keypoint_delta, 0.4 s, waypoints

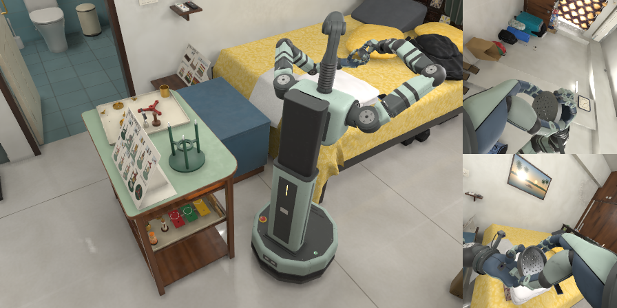R 670 848 1707, -43 82 39, 25 -30 92, 58, tips 13 4 105, 20 74 105, 5 75 105, -8 34 50. L 666 859 1715, 42 -83 -38, -87 -49 10, 61, tips 11 -3 105, 20 -77 106, 5 -77 105, -8 -36 47. Base. Camera 2032, -1 67 74, 100 2 0

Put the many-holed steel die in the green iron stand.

R500500500504496513497505486t501522498i499488500m500489499r500501498 L500500500491494501509504499t500506500i500493500m500494500r500501502 B500500500
